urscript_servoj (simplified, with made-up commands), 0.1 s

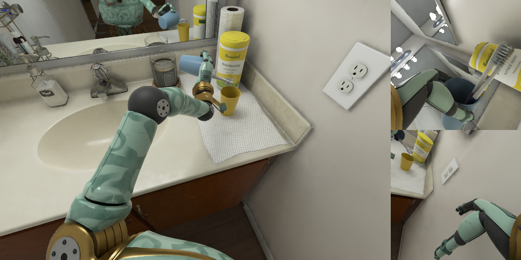R joints 153 55 85 87 104 106 -147, 346 -257 1110, 0 0 -100, 100 0 0, 81, tips 13 -10 103, 18 89 104, 3 90 105. L joints 119 9 14 78 23 73 -46, 621 271 974, 73 58 -36, -43 -2 -90, 65, tips 13 0 105, 17 -77 106, 3 -77 105. Torso joints 558. Camera 124 35 1294, 56 30 -77, 47 -88 0
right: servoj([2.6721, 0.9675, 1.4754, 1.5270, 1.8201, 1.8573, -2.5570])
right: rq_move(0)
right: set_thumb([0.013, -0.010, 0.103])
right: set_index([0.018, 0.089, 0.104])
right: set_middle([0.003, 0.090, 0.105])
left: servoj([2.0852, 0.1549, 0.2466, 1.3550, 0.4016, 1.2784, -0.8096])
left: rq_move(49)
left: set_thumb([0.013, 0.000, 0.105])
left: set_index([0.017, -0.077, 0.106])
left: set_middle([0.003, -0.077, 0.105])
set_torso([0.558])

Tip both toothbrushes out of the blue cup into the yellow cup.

left: servoj([2.0774, 0.1505, 0.2274, 1.3896, 0.3525, 1.3052, -0.7786])
left: rq_move(96)
left: set_thumb([0.013, -0.011, 0.106])
left: set_index([0.017, -0.071, 0.106])
left: set_middle([0.003, -0.073, 0.105])
